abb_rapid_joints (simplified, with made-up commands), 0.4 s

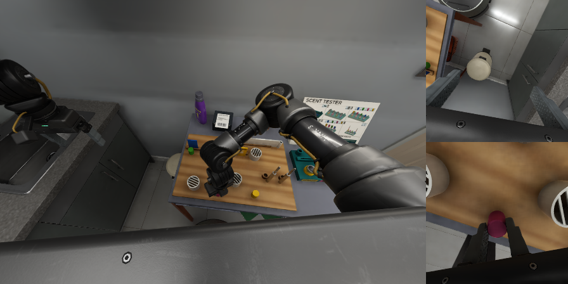R joints 79 -2 -120 116 -68 -23 3, 309 -43 51, 0 0 -100, 40 -92 0, 28. L joints 135 56 -130 125 -76 19 150, 414 395 337, 0 0 -100, 4 100 0, 110. Torso joints 886. Base. Camera 122 -5 711, 57 -4 -82, -8 -100 0
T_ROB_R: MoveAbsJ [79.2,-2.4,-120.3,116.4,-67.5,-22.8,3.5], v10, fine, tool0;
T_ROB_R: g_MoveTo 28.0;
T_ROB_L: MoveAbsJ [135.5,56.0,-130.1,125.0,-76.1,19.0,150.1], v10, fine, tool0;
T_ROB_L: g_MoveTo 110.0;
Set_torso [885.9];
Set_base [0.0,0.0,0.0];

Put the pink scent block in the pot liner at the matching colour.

T_ROB_R: MoveAbsJ [84.8,-0.9,-116.7,123.1,-70.1,-18.8,8.2], v150, fine, tool0;
T_ROB_R: g_MoveTo 0.0;
T_ROB_L: MoveAbsJ [135.5,55.9,-130.1,125.0,-76.1,19.0,150.2], v10, fine, tool0;
